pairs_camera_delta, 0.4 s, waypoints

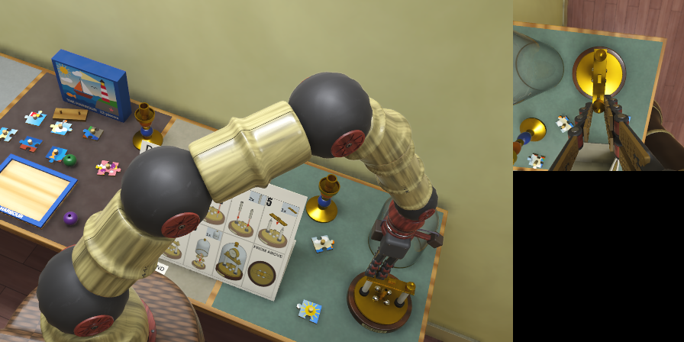R 281 223 1231, -9 61 79, -22 76 -61, 19. Base. Camera 1245, 9 -61 -79

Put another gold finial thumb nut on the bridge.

position x=+1 y=+5 z=+3 rotation rx=-0.1 ry=-0.2 rz=-0.5 grip=-10 | base forward=+0 left=+0 turn_left=+0.0
